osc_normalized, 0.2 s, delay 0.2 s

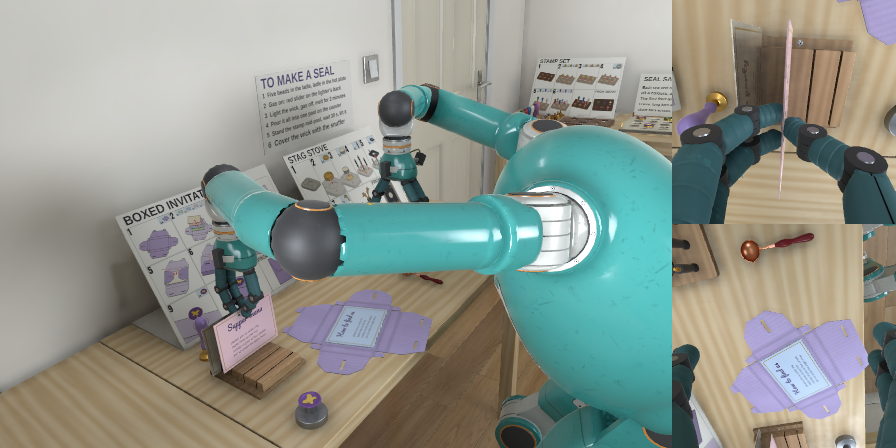R 370 -63 190, 0 1 -100, -91 41 0, 126, tips 0 -75 146, 12 74 147, -12 74 147. L 565 277 126, 0 0 -100, -97 26 0, 0, tips 0 7 145, 12 -7 146, -12 -7 146. Base. Camera 65 953 607, 38 -85 -37, -92 -38 -7

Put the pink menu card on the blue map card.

[0.000, 0.000, 0.000, 0.000, 0.000, 0.000, -1.00, 0.000, 0.000, 0.000, 0.000, 0.000, 0.000, 0.000, 0.000, 0.000, -0.083, -0.112, 0.075, 0.016, 0.128, 0.056, 1.00, 0.000, 0.000, 0.000, 0.000, 0.000, 0.000, 0.000, 0.000, 0.000, 0.000, 0.000, 0.000]
